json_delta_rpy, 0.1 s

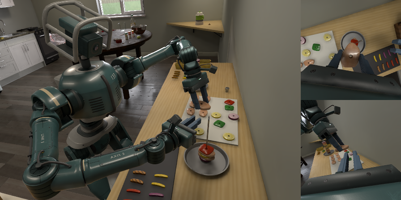R 528 61 283, 16 99 -3, 99 -16 -1, 14. L 495 192 275, 34 -6 -94, -18 -98 0, 51. Base. Camera 764 -464 704, -56 67 -50, 80 60 -9

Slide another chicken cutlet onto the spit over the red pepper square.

{"left": {"position": {"x": 9.7, "y": -7.5, "z": -0.4}, "grip": 0.45}}
